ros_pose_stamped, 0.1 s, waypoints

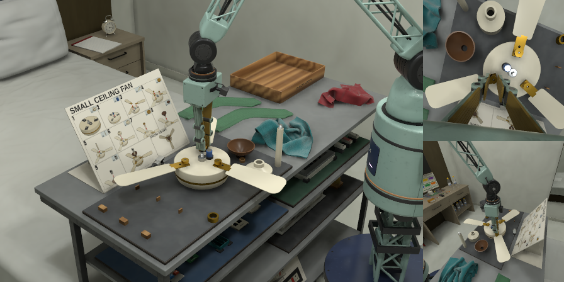R 735 94 915, 0 0 -100, 43 90 0, 22. Base. Camera 627 1719 1885, 4 -86 -51, -100 -5 0
pose: {position: {x: 0.7347, y: 0.0942, z: 0.9153}, orientation: {x: -0.222, y: -0.975, z: 0.000, w: 0.000}}
gripper: {position: 0.0225}
base: {forward: 0.0000, left: 0.0000, turn_left: 0.000}

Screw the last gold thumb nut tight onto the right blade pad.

pose: {position: {x: 0.7346, y: 0.0940, z: 0.9153}, orientation: {x: -0.413, y: -0.911, z: 0.000, w: 0.000}}
gripper: {position: 0.0177}
base: {forward: 0.0000, left: -0.0003, turn_left: 0.001}
